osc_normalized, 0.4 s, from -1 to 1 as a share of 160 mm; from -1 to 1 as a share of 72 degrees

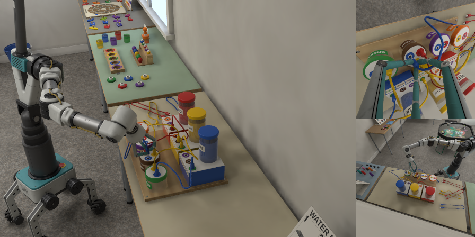R 111 -837 146, 47 14 -87, 85 21 49, 12, tips 0 -13 197, 10 5 197, -10 7 197. Base. Camera -836 -1927 1224, 61 58 -54, 67 -74 -3

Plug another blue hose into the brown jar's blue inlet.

[0.002, 0.001, -0.057, -0.003, 0.014, 0.001, 0.74, 0.000, 0.000, 0.000, 0.000, 0.000, 0.000, 0.000, 0.000, 0.000, 0.000, 0.000, 0.000]
